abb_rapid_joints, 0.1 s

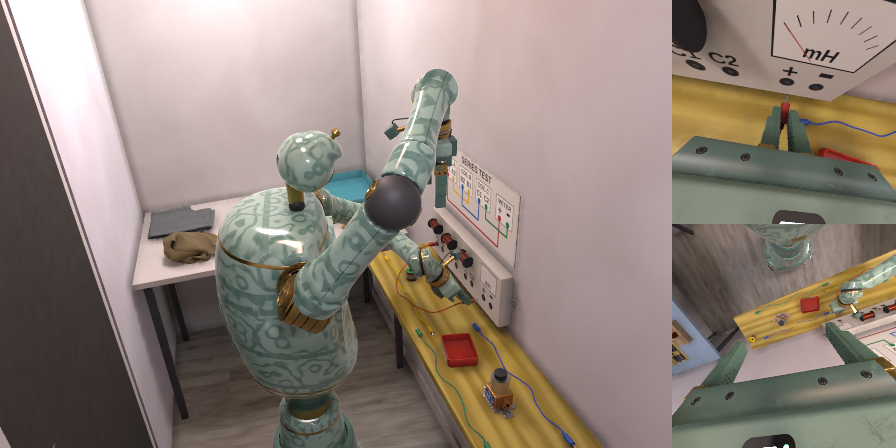R joints 150 23 -99 84 -92 140 -168, 333 -101 587, 0 0 -100, 0 100 0, 110. L joints 53 40 -78 112 43 -94 -72, 503 175 84, 66 7 -74, 10 -99 -1, 11. Torso joints 433. Base. Camera 80 -1139 1072, 3 89 -46, 99 -8 -8
T_ROB_R: MoveAbsJ [150.1,22.7,-98.6,83.7,-92.2,139.9,-168.0], vmax, fine, tool0;
T_ROB_R: g_MoveTo 110.0;
T_ROB_L: MoveAbsJ [52.6,39.8,-78.0,111.6,42.8,-93.7,-71.5], vmax, fine, tool0;
T_ROB_L: g_MoveTo 11.3;
Set_torso [432.9];
Set_base [0.0,0.0,0.0];

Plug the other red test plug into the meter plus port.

T_ROB_L: MoveAbsJ [52.3,38.2,-77.1,110.4,43.8,-97.2,-68.5], vmax, fine, tool0;
T_ROB_L: g_MoveTo 0.0;
